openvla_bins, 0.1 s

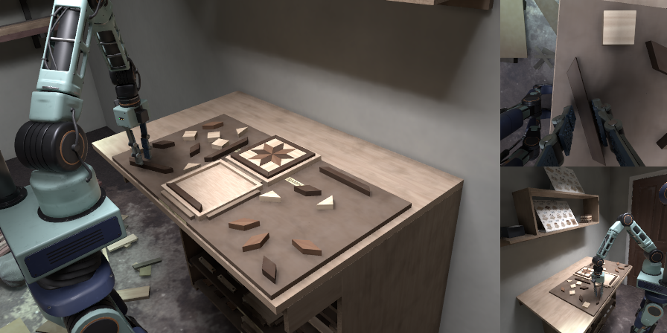R -349 -36 1478, 9 86 50, 51 -47 72, 30. Base. Camera 736, -10 -86 -50

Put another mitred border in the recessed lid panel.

128 130 129 128 129 128 55 128 128 128
